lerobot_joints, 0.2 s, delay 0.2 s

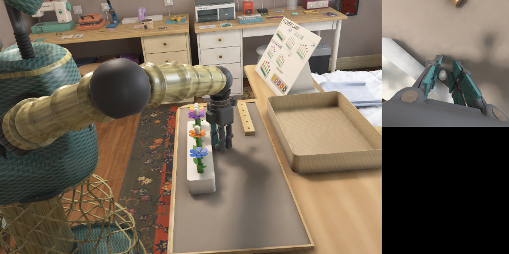R joints 121 35 57 113 109 69 37, 666 -94 35, 0 0 -100, 51 -86 0, 26. Torso joints 506. Base. Camera 616 -1110 673, -4 87 -49, 100 0 -9
{"j1.pos": 121.3, "j2.pos": 35.3, "j3.pos": 57.4, "j4.pos": 113.3, "j5.pos": 109.2, "j6.pos": 69.1, "j7.pos": 36.7, "grip.pos": 23, "t1.pos": 506.1, "forward.pos": 0.0, "left.pos": 0.0, "turn_left.pos": 0.0}

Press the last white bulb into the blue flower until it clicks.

{"j1.pos": 121.8, "j2.pos": 35.4, "j3.pos": 57.7, "j4.pos": 113.3, "j5.pos": 109.8, "j6.pos": 69.6, "j7.pos": 36.5, "grip.pos": 0, "t1.pos": 506.4, "forward.pos": 0.0, "left.pos": 0.0, "turn_left.pos": 0.0}
